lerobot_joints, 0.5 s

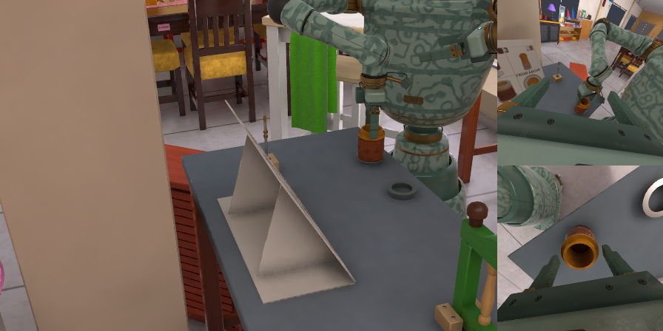R joints 105 18 -111 110 -114 84 -50, 402 -43 99, -1 -1 -100, 89 45 -1, 80. L joints 67 39 -29 93 -88 99 -76, 500 128 363, -10 -94 -31, -99 10 4, 110. Torso joints 302. Base. Camera 1813 429 751, -76 -47 -46, -50 86 -6
{"right_j1.pos": 105.1, "right_j2.pos": 18.3, "right_j3.pos": -110.6, "right_j4.pos": 110.2, "right_j5.pos": -114.5, "right_j6.pos": 84.0, "right_j7.pos": -50.4, "right_grip.pos": 73, "left_j1.pos": 66.6, "left_j2.pos": 38.7, "left_j3.pos": -29.5, "left_j4.pos": 92.5, "left_j5.pos": -88.3, "left_j6.pos": 99.0, "left_j7.pos": -75.8, "left_grip.pos": 100, "t1.pos": 301.6, "forward.pos": 0.0, "left.pos": 0.0, "turn_left.pos": 0.0}

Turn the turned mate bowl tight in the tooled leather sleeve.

{"right_j1.pos": 108.2, "right_j2.pos": 16.9, "right_j3.pos": -114.1, "right_j4.pos": 109.9, "right_j5.pos": -110.4, "right_j6.pos": 79.7, "right_j7.pos": -86.7, "right_grip.pos": 34, "left_j1.pos": 66.6, "left_j2.pos": 38.8, "left_j3.pos": -29.5, "left_j4.pos": 92.5, "left_j5.pos": -88.3, "left_j6.pos": 99.0, "left_j7.pos": -75.8, "left_grip.pos": 100, "t1.pos": 301.6, "forward.pos": 0.0, "left.pos": 0.0, "turn_left.pos": 0.0}
